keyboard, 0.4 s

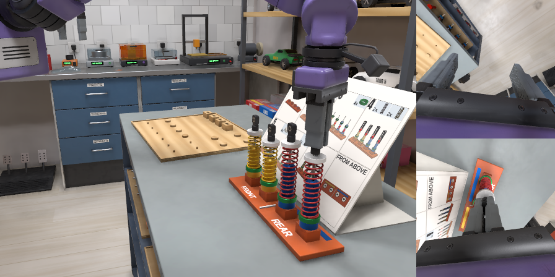R 183 197 595, 0 100 0, -67 0 -74, 8. L -494 67 1402, 0 100 0, -86 0 50, 94. Base. Camera 1220, 0 31 95, 100 0 0

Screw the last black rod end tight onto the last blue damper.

R> a1 f1 e25 x8
